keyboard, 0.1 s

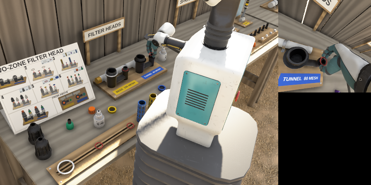R 131 883 1400, 0 100 0, -40 0 92, 31, tips 14 24 124, 24 70 125, 6 71 125, -10 40 63, -22 39 57. Base. Camera 987, 4 65 76, 100 -6 0

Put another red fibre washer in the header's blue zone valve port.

> f2 x3
